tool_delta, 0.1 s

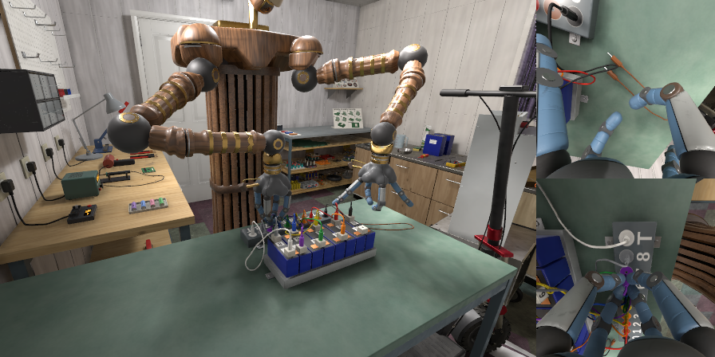R 19 450 845, 1 100 -1, 32 0 95, 6, tips 0 -14 179, 15 0 179, 1 12 178, -11 2 178. L 405 431 914, 0 100 0, 2 0 100, 25, tips 0 22 163, 143 0 160, 0 -22 163, -143 0 160. Base. Camera 529, 0 33 94, 100 -1 0

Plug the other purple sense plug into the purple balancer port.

R501500506500501500494t500520488i471500481m499473482r527498482 L500500500500500500501t500500499i504500496m500500500r496500496 B500500500
